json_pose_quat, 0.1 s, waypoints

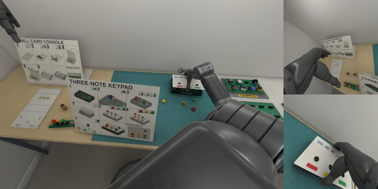R 330 -607 61, 0 -1 -100, 72 -69 1, 96, tips 15 -20 118, 21 114 120, 4 112 122, -12 113 119, -28 105 101. L 602 59 467, 0 0 -100, -100 0 0, 96, tips 15 12 123, 21 -106 124, 4 -106 125, -13 -107 122, -28 -104 102. Base. Head -35 52. Camera 55 -46 643, 50 -35 -79, -57 -82 0
{"right": {"position": [0.330, -0.607, 0.061], "rotation": [0.005, 0.919, 0.394, 0.000], "gripper": 0.096, "thumb": [0.015, -0.020, 0.118], "index": [0.021, 0.114, 0.120], "middle": [0.004, 0.112, 0.122], "ring": [-0.012, 0.113, 0.119], "little": [-0.028, 0.105, 0.101]}, "left": {"position": [0.602, 0.059, 0.467], "rotation": [0.002, -0.707, 0.707, 0.000], "gripper": 0.096, "thumb": [0.015, 0.012, 0.123], "index": [0.021, -0.106, 0.124], "middle": [0.004, -0.106, 0.125], "ring": [-0.013, -0.107, 0.122], "little": [-0.028, -0.104, 0.102]}, "base": [0.000, 0.000, 0.000], "head": [-0.612, 0.912]}

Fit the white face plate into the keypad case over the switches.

{"right": {"thumb": [0.014, -0.012, 0.121], "index": [0.021, 0.108, 0.123], "middle": [0.004, 0.110, 0.123], "ring": [-0.012, 0.110, 0.120]}, "left": {"rotation": [0.000, -0.707, 0.707, 0.001]}, "head": [-0.609, 0.912]}
